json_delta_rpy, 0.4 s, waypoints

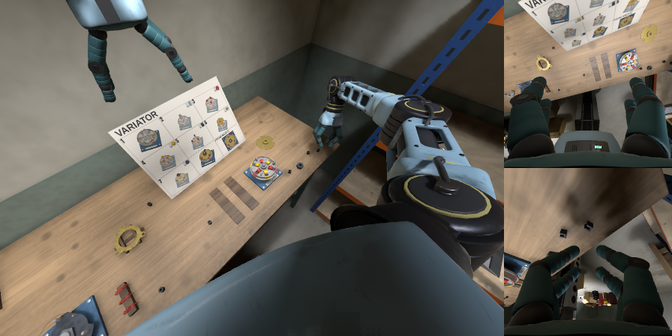R 411 -533 79, -33 20 -92, -48 -88 -2, 22, tips 18 -19 131, 19 19 131, -19 19 131, -19 -19 131. L 473 -4 454, 0 0 -100, 0 -100 0, 112, tips 19 66 131, 19 -66 131, -19 -66 131, -19 66 131. Base. Camera 117 -35 619, 49 -25 -83, -45 -89 0

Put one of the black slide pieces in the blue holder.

{"right": {"position": {"x": -0.6, "y": -3.6, "z": -14.9}, "rotation": {"roll": -0.7, "pitch": 0.1, "yaw": 1.3}, "grip": 0.19, "thumb": {"thumb_x": 0.6, "thumb_y": 0.0, "thumb_z": -0.2}, "index": {"index_x": 0.0, "index_y": -0.5, "index_z": -0.1}, "middle": {"middle_x": 0.0, "middle_y": 0.0, "middle_z": -0.1}, "ring": {"ring_x": 0.0, "ring_y": 0.0, "ring_z": -0.2}}, "left": {"position": {"x": -0.2, "y": 0.6, "z": 0.0}}, "base": {"forward": -0.1, "left": -0.1, "turn_left": -0.1}}
